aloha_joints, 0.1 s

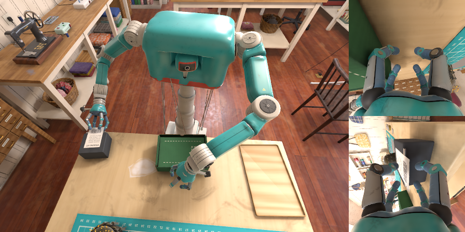R joints -13 56 -9 118 -155 19 72, 452 -389 977, 90 25 -34, -42 61 -67, 50, tips 0 -32 123, 32 0 123, 0 31 123, -31 0 123. L joints 70 30 -70 64 -98 56 101, 603 75 957, 25 -37 -89, 58 79 -17, 46, tips 0 30 123, 29 0 123, 0 -30 123, -30 0 123. Torso joints 542. Base. Camera 776 121 1683, -56 -16 -81, -24 97 -2
[1.228, 0.516, -1.214, 1.126, -1.708, 0.983, 1.768, 0.37, 0.000, 0.030, 0.123, 0.029, 0.000, 0.123, 0.000, -0.030, 0.123, -0.030, 0.000, 0.123, -0.232, 0.983, -0.154, 2.066, -2.702, 0.332, 1.253, 0.39, 0.000, -0.032, 0.123, 0.032, 0.000, 0.123, 0.000, 0.031, 0.123, -0.031, 0.000, 0.123, 0.542, 0.000, 0.000, 0.000]

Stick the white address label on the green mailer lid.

[1.228, 0.516, -1.214, 1.125, -1.708, 0.983, 1.768, 0.37, 0.000, 0.030, 0.123, 0.030, 0.000, 0.123, 0.000, -0.030, 0.123, -0.030, 0.000, 0.124, -0.229, 0.982, -0.155, 2.064, -2.702, 0.333, 1.254, 0.38, 0.000, -0.029, 0.123, 0.030, 0.000, 0.123, 0.000, 0.029, 0.123, -0.029, 0.000, 0.123, 0.542, 0.000, 0.000, 0.000]
